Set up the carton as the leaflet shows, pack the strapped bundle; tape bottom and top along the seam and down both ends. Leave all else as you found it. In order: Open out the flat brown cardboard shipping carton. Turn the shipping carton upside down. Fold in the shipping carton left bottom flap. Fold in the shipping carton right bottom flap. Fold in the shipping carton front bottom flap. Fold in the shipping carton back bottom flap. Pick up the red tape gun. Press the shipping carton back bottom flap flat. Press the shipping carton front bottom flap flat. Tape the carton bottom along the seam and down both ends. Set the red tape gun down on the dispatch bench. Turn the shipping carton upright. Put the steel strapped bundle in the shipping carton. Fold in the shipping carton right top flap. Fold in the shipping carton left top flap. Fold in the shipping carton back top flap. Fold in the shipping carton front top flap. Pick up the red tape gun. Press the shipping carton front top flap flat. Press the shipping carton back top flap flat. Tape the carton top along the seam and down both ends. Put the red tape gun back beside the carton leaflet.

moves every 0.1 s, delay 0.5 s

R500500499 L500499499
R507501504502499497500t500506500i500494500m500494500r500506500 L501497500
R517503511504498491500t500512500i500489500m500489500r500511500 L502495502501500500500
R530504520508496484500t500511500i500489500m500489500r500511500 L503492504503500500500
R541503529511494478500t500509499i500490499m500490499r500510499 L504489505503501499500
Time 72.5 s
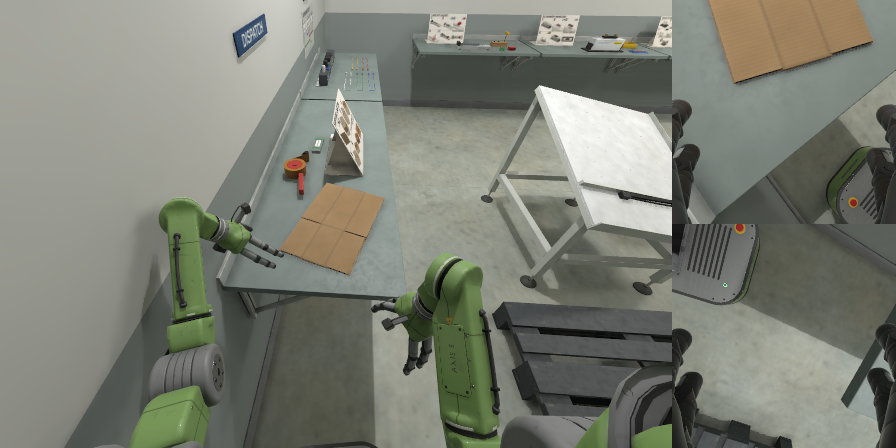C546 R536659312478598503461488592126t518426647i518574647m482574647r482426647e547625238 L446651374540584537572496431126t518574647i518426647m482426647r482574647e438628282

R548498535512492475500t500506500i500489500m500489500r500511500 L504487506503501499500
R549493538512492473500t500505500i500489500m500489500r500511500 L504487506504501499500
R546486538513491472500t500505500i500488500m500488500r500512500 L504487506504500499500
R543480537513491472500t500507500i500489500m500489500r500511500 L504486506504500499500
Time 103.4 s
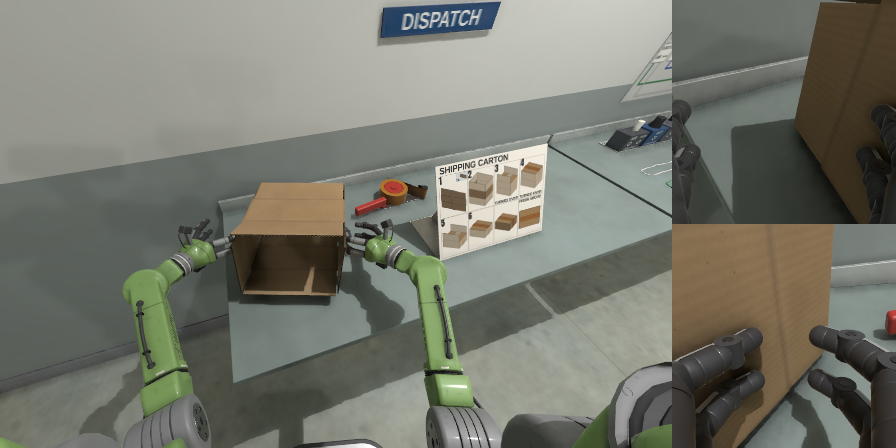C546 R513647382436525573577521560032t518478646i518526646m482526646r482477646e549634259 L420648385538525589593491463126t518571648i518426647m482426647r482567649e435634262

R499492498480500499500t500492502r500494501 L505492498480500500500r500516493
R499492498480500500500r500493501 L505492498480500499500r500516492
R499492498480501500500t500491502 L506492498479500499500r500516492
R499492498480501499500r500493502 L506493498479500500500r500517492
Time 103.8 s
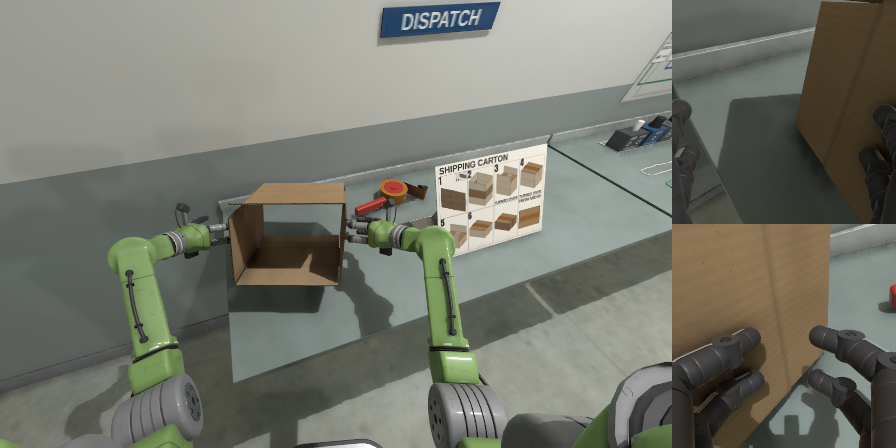C546 R514639381436546562577540550034t519476646i518526646m482526646r482476646e549626266 L420641384538551577593480468126t518572647i518426647m482426647r482569648e433626268

R498492498480500499500 L506492498480500500500t501506498r500517492
R498494498480500500500r500493502 L506495497480500500500
R498500498480500500500r500493501 L506500497480500500500r500517492
R498506498481500499500 L506505498480500500500r500517492
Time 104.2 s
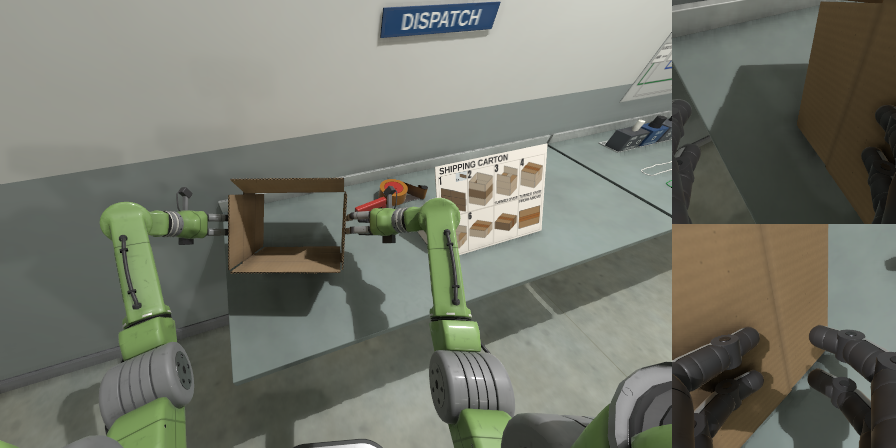C546 R515637380436561546577553537035t519475646i518526646m482526646r482475646e550617275 L421639383538571559593472475126t518573647i518426647m482426647r482571647e430615277

R498507498481500499500 L506507498479500500500r500517492e496476532
R497508497480500499500t499491502e499485528 L506508497479500500500e496479532
R497508497480501499500e499491530 L506508497480499500500e497482532
R497509497480501499500r500493500 L506508497480499500500r500516492e497482532
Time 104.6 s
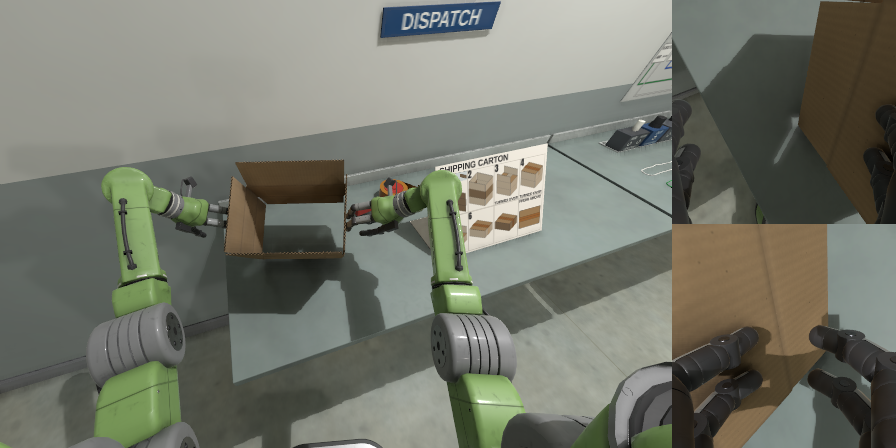C546 R515635379435572526576561520036t519474647i518526646m482526646r482475647e551607285 L421637381538585537593466484126t519574647i518426647m482426647r482572647e428603287

R497508498481500500500t500492501 L506508497480500500500r500516492
R497507498484500500500r500492500 L506506498484500501500t500505498
R497507497491500499500r500492501 L506506497491500501500
R496506497e497497506 L506505497e502512506
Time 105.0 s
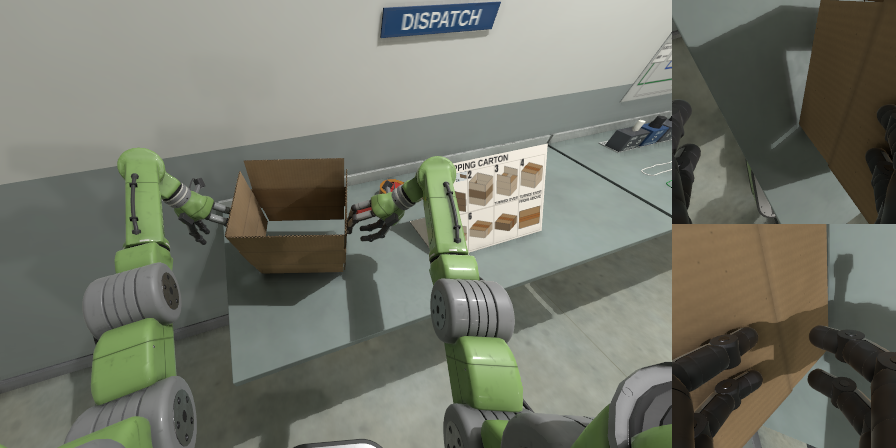C546 R516638378435576505576565502036t518474647i518526646m482526646r482475647e551599296 L422641379537592510593463494126t519574647i518426647m482426647r482574647e426592299

R496505496e497499503 L506505497e502519502
R495504497 L505504497e502513502
R495503498 L505504498t500504498
R495502499
